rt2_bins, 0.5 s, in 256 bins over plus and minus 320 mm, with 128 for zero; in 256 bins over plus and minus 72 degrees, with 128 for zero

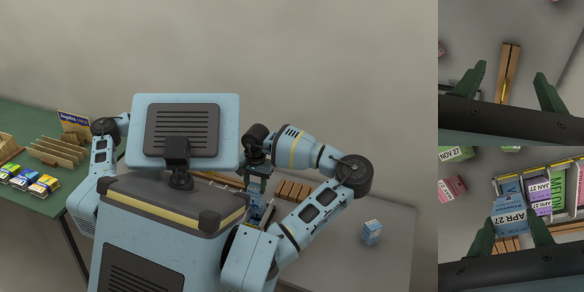R 388 -112 203, 0 0 -100, -1 100 0, 46. L 569 262 123, 0 0 -100, 100 -5 0, 72. Base. Camera -495 -457 1104, 70 38 -61, 44 -90 -5

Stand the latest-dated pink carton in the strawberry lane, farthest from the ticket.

0 128 128 128 128 128 128 154 149 173 126 128 128 179 88 128 128 128
